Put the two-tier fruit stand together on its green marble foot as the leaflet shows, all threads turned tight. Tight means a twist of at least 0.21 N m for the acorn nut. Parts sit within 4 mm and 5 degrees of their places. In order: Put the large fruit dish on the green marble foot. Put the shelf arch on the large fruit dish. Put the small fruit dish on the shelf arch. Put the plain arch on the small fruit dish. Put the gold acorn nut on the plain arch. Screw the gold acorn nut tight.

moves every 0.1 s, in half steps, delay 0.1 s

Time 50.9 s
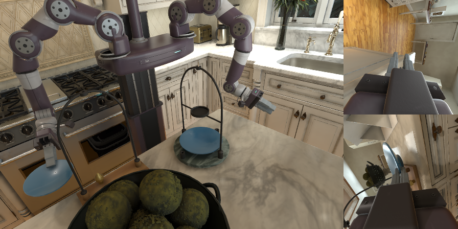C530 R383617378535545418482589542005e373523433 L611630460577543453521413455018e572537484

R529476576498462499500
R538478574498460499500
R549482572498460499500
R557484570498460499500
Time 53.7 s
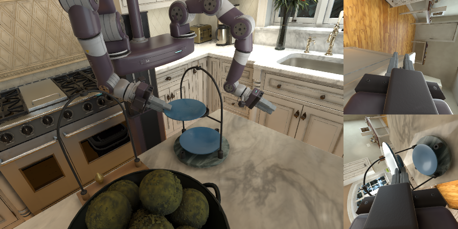C530 R492587408587546484455589509005e441493406 L611630460577544453522413455018e572537484

R547490538499482497500
R544500538499480497500
R535504534499482497500
R526502526499486497500
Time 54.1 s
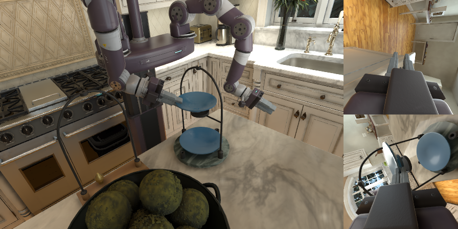C530 R502585415589545495455589503005e452491409 L611630460577544453522414455018e572537484

R514500516501492498500
hold
hold
R499498502498500499500
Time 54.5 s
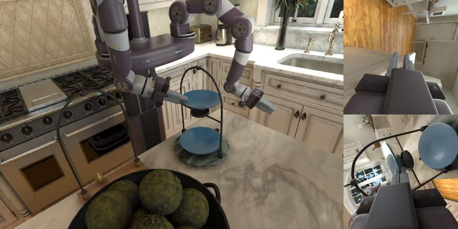C530 R506586419589545501455589500005e456492409 L611630460577544453522414455018e572537484

R499498502
hold
hold
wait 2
R496498500
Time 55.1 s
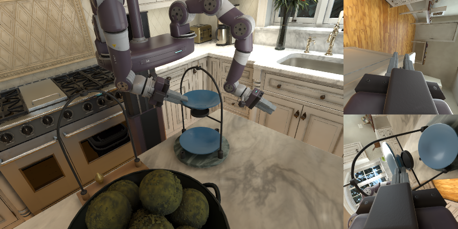C530 R506586419589545501455589500005e457492409 L611630460577544453522413455018e572537484

hold
hold
hold
R498500503499500497500
R496504502
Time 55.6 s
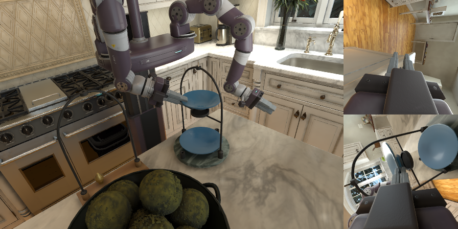C530 R506586418589545501455589500005e456492409 L611630460577544453522413455018e572537484

R496506502502500497500
R496508502
R496508502
R496508502499500497500
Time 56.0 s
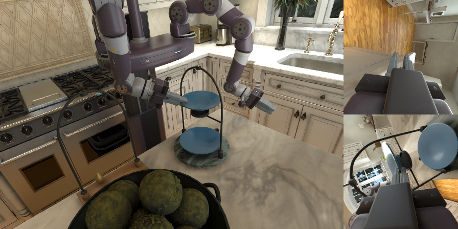C530 R505588419590544501456590501005e456495408 L611630460577544453522413455018e572537484

R496508502
R496508502
R496508502
R499510502
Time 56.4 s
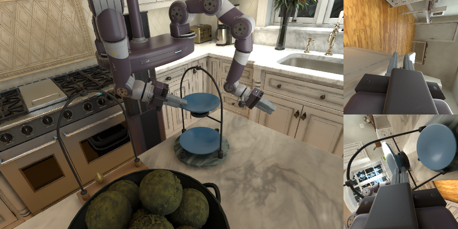C530 R505590419590543501457590500005e455498407 L611630460577544453522413455018e572537484

R499508502
R499508502
R497508501
R497508501
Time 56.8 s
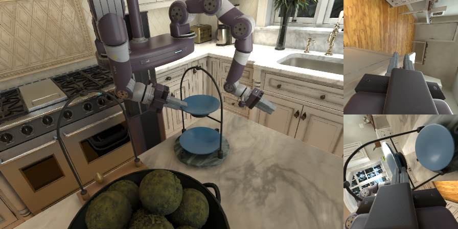C530 R505592419590543501457590501005e456500406 L611630460577544453522413455018e572537484

R499498502
R499496502
hold
hold
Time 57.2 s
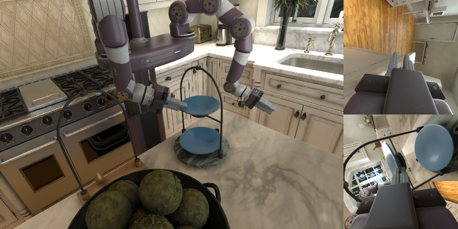C530 R505593419590543501457590501005e456501406 L611630460577544453522413455018e572537484

hold
hold
R499498502500500500513
hold
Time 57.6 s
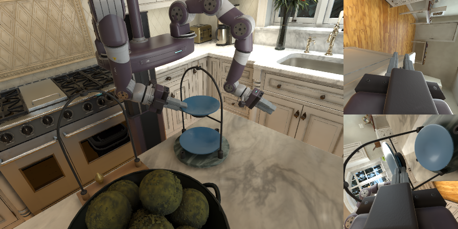C530 R505593419590543501457590501005e456501406 L611630460577544453522413455018e572537484

hold
hold
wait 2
R480490501
R464482501
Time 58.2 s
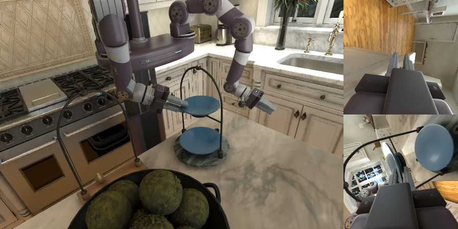C530 R505593419590543501457590501018e456501406 L611630460577544453522413455018e572537484

R455476500500502500500
R457474496499506502524
R465472487497512505500
R474470478493518510500
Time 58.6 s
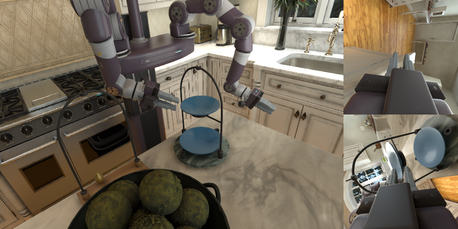C530 R496588418590544498456590501038e446496405 L611630460577544453522413455018e572537484

R479464470491526513500
R481460466489530517500
R481458464490530520500
R478458464490530520500
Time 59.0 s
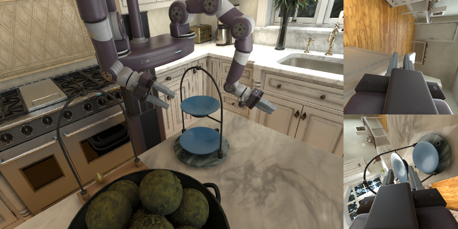C530 R492580411582553478447585505042e444484411 L611630460577544453522413455018e572537484

R476458463490530520500
R476456463490530522500
R474454462492530523500
R474454462492530523500
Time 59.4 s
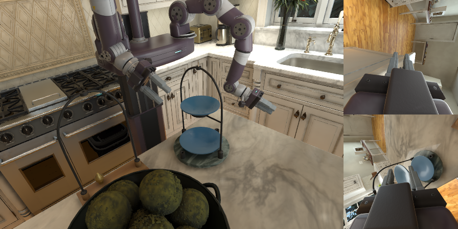C530 R487571403566562458436576512042e448469424 L611630460577544453522413455018e572537484

R473452461495528526500
R471450460499526528500
R469446459507522530500
R469444459514518530500
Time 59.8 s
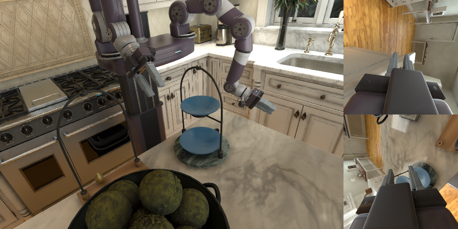C530 R482561395545571446427564524042e448455440 L611630460577544453522413455018e572537484

R472442463519514529500
R471442464523510527500
R472454470520508520500
R479466477518504512500
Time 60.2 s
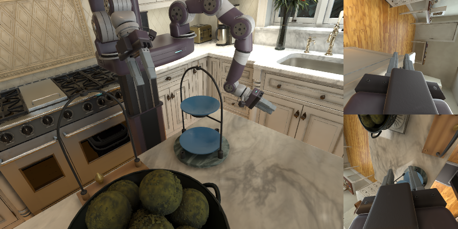C530 R476549388525585454419544539042e443446451 L611630460577544453522413455018e572537484

R485474483516502508500
R485476486515502507500
R471474482517504511500
R457466477524508515500
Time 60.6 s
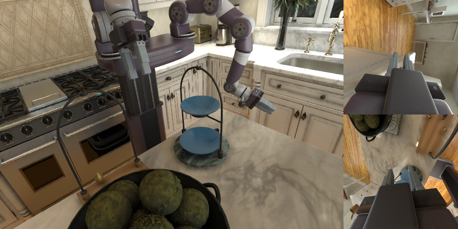C530 R474545385519591462418536544042e442443451 L611630460577544453522413455018e572537484

R440468475530512517500
R425478480529516514500
R412492486527520510500
R400508493523524508500
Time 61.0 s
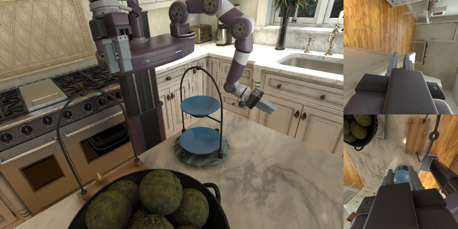C530 R460539380507598482420516558042e442443446 L611630460577544453522413455018e572537484

R395516497522528507500
R397518498518528505500
R415516500515524503500
R440514501512516503500
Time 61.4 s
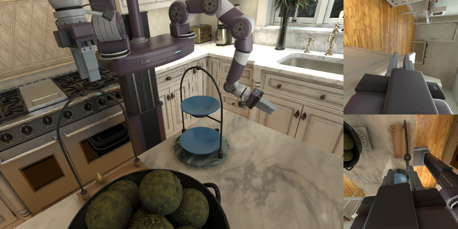C530 R440542378502600496432504573042e439445438 L611630460577544453522413455018e572537484

R466508502507510504500
R484504502
R493500503
hold
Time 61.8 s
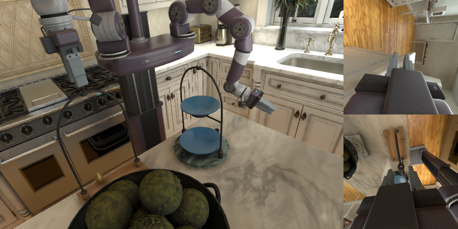C530 R433543378501600500436500577042e436446434 L611630460577544453522414455018e572537484

R496498502500500500500
hold
hold
hold
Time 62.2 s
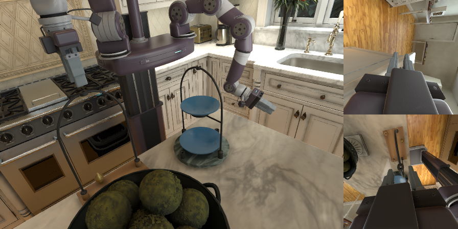C530 R433543378500600500436500577042e436446434 L611630460577544453522413455018e572537484

hold
hold
hold
R500498504
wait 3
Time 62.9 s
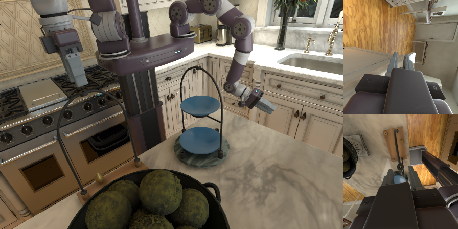C530 R433543379500600500436500577042e436446434 L611630460577544453522413455018e572537484

R500512500
R502526501
R502532501
R499530502
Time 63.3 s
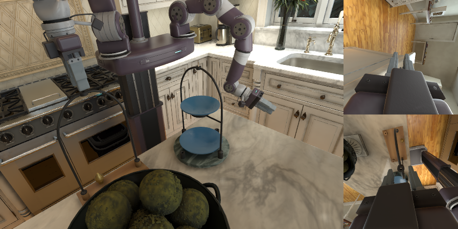C530 R434547378500600501436500577042e436447433 L611630460577544453522413455018e572537484

R499526502
R498522503
R500512504
hold
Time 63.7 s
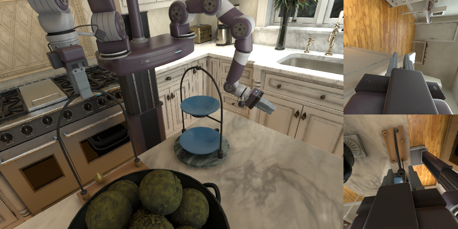C530 R434552378500600501436500577042e436448429 L611630460577544453522414455018e572537484

R499498502
R499498502499500502460
R499498502499500502460
R499498502500500500475
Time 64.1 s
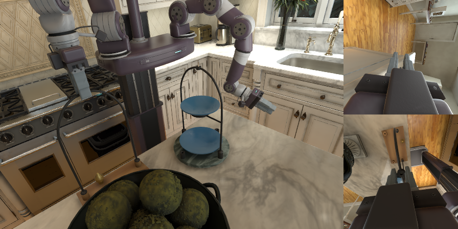C530 R434553378500600500436500577021e436449429 L611630460577544453522413455018e572537484

hold
hold
hold
R498480503
R498460503
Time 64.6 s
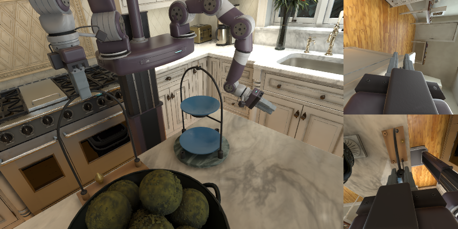C530 R434553378500600500436500577021e436449429 L611630460577544453522413455018e572537484

R501448503
R503452507498498499500
R516466515498496499500
R529482528498494499500
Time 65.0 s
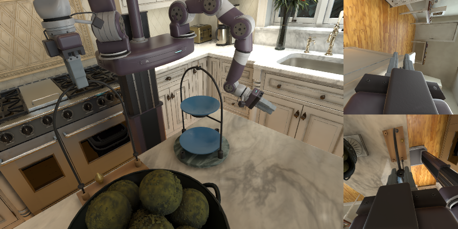C530 R434544379500600500436500577022e437446434 L611630460577544453522413455018e572537484

R549494546500490500500
R563496562500486500500
R569496573500484500500
R568496579501484498500
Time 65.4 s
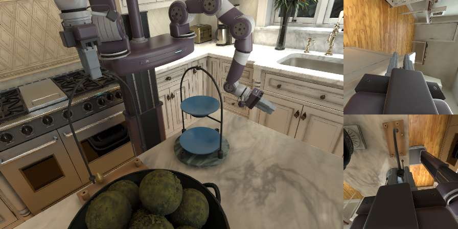C530 R444542387499600499431500572021e439444443 L611630460577544453522414455018e572537484

R566498583501486498500
R563498583503488499500
R561498582503490499500
R561498582502492497500e488494537
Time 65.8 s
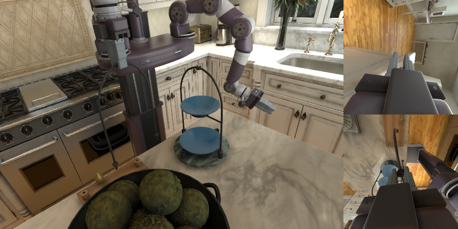C530 R458542404499600498424500565021e440442455 L611630460577544453522413455018e572537484

R564498582502494497500e487496527
R568496579501496498500e489498514
R573498571
R579498563
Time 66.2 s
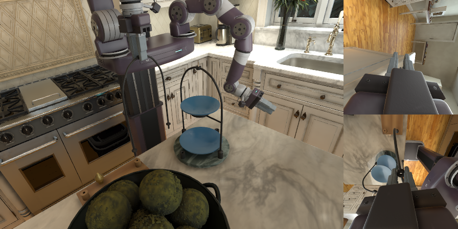C530 R472542420499600498421500561021e437441461 L611630460577544453522413455018e572537484

R582498550504504498500
R583498534504508498500
R577498517501510498500
R567498503499510497500
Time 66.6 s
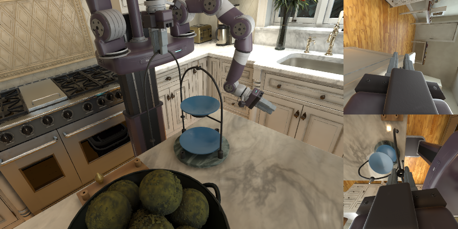C530 R489542431499600499423500563021e443441457 L611630460577544453522413455018e572537484

R564498493499510497500
R562498485499512497500
R560498477499512497500
R557498470501512498500
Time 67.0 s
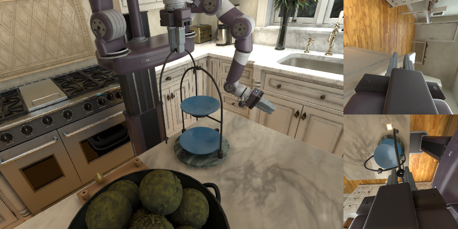C530 R503542430499600499428500569021e454443453 L611630460577544453522414455018e572537484

R555498466501514498500
R550500463498514499500
R538502470497510498500
R522506481499506497500
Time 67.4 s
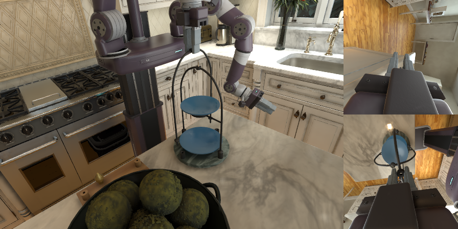C530 R515542423499600500435499576021e464446448 L611630460577544453522414455018e572537484

R508510491499504497500
R499512497
R496508500
R497502501
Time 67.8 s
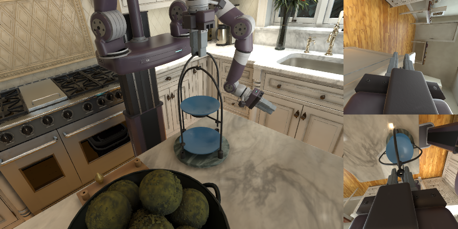C530 R519545421501600499437501578021e467448446 L611630460577544453522413455018e572537484

hold
R497498501
hold
hold
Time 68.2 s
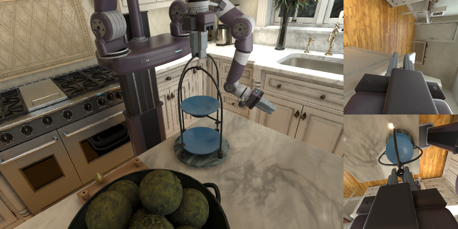C530 R519546420500600499437501578021e468448446 L611630460577544453522413455018e572537484

hold
hold
hold
R496498500
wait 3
R497496498
R494498494502502501500
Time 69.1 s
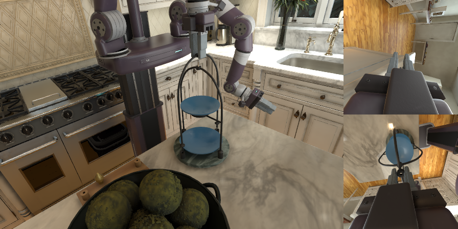C530 R518546420500600499437501578021e468448446 L611630460577544453522413455018e572537484

R493500493
R494504494
R495506497
R496506500
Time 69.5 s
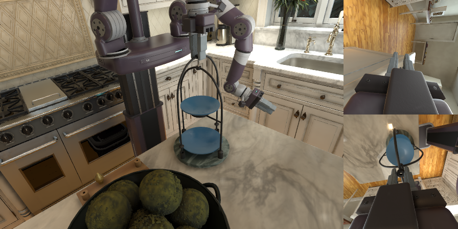C530 R518547419500600500438500578021e468449445 L611630460577544453522413455018e572537484

R496506500
R496508502
R496510502
R496510502
